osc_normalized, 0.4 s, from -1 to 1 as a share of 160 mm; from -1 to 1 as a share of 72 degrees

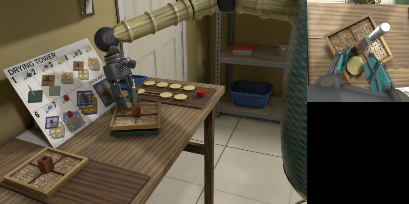R 740 -4 89, -33 3 -94, 13 99 -1, 49. Camera 0 714 560, 59 -69 -43, -78 -63 -7

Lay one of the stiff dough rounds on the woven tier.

[0.000, 0.007, -0.020, 0.000, 0.000, 0.000, 0.13]
